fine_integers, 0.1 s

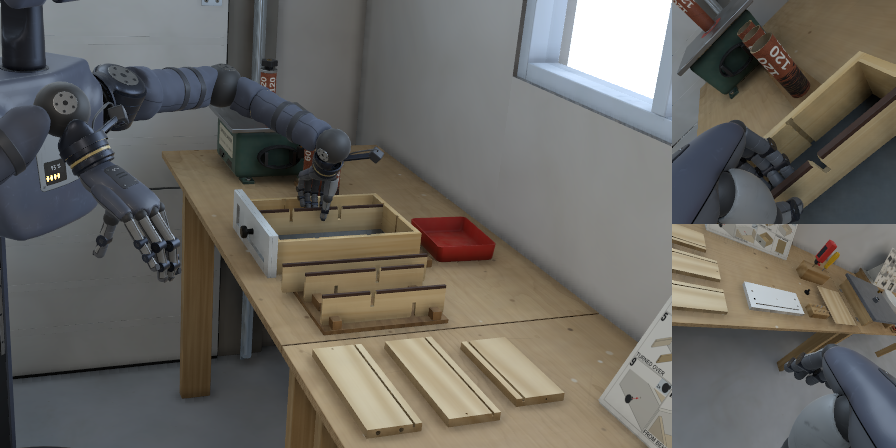R 456 -274 275, 0 0 -100, 100 0 0, 96, tips 15 -12 123, 21 106 124, 4 106 125, -13 107 122, -28 104 102. L 368 600 60, -4 5 -100, 59 -81 -6, 17, tips 15 -30 124, 21 -63 125, 4 -63 125, -12 -63 122, -27 -65 109. Camera 1148 -1306 799, -34 87 -35, 92 39 7
45650,-27415,27513,-22218,-22199,9,9600,1494,-1202,12307,2111,10564,12424,394,10632,12533,-1255,10667,12163,-2814,10435,10223,36753,59952,6028,-29328,-9522,402,1720,1485,-3046,12449,2062,-6269,12546,395,-6263,12508,-1219,-6313,12158,-2706,-6470,10874

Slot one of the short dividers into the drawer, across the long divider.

45639,-27444,27511,-22224,-22191,4,9600,1492,-1200,12307,2112,10562,12425,393,10631,12533,-1256,10666,12164,-2815,10434,10224,36765,59959,8712,-29332,-9525,388,1708,1499,-3104,12380,2063,-6253,12547,398,-6319,12507,-1217,-6322,12156,-2706,-6570,10874
